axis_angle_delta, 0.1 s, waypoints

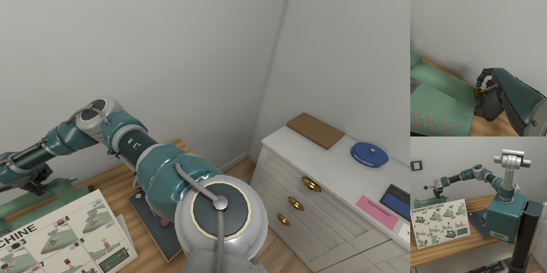R 700 -308 199, 1 -3 -100, 66 -75 3, 12, tips 11 28 106, 25 65 108, 7 45 69, -10 42 62, -21 40 56. Base. Head -80 43. Camera 69 -86 752, 12 -72 -68, -99 -17 0

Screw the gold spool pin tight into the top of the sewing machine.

position: 0.0 0.0 0.0; gripper: 0.5; thumb: -0.5 0.5 0.0; index: 0.4 -0.6 0.0; middle: 0.0 0.0 0.0; ring: 0.0 0.0 0.0; little: 0.0 0.0 -0.1
base: 0.0 0.0 0.0
head: 0.2 0.0
